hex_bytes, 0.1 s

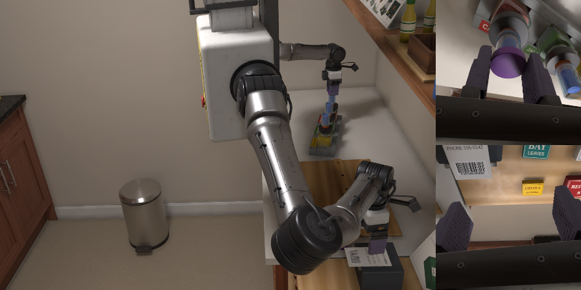R 315 795 896, 0 100 0, 8 0 -100, 94. L 443 832 1900, -1 100 0, 3 0 -100, 38. Base. Camera 1861, -4 49 87, 100 8 0

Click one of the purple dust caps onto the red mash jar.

80080080080080080000080080081A800800800FFF800800800
